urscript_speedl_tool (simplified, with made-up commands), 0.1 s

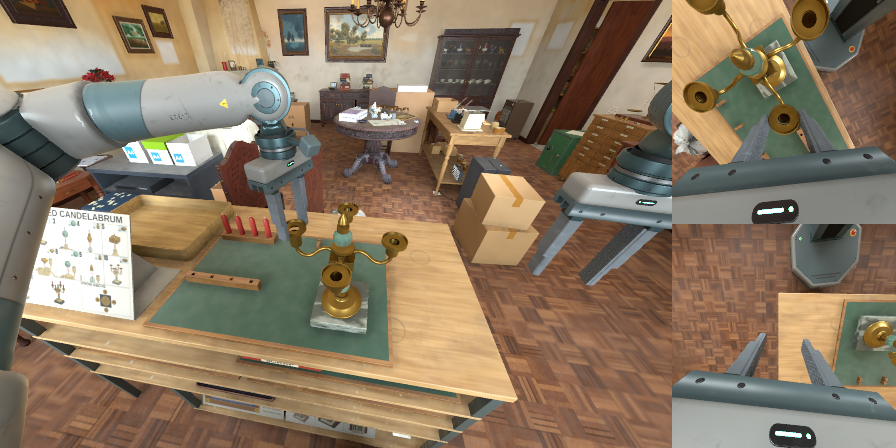R 390 298 260, 0 100 0, -96 0 28, 66. L -95 308 397, 4 100 0, -52 2 -85, 55. Base. Camera 1445, 0 60 80, 100 0 0

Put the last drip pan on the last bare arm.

right: speedl(in_tool([0.000, 0.000, 0.000, 0.00, 0.00, 0.00]), a=5)
right: rq_move(123)
left: speedl(in_tool([0.000, 0.000, 0.045, 0.00, 0.00, 0.00]), a=5)
left: rq_move(161)
set_base([0.000, 0.000, 0.00])
